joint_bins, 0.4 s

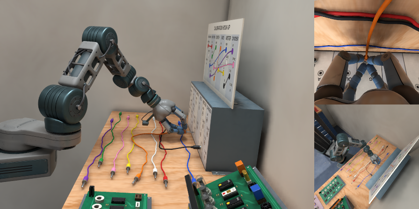R joints 39 -78 34 107 41 6 -4, 698 26 56, 72 -26 -65, 67 52 53, 14, tips 0 -21 156, 15 0 154, 0 12 153, -11 0 153. Torso joints 551. Base. Camera 87 -1054 447, 40 89 -23, 92 -39 6

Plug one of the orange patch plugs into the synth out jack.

127 134 131 122 125 128 123 0 128 128 128 128 128 128 128 128 128 128 128 128 128 128 128 128
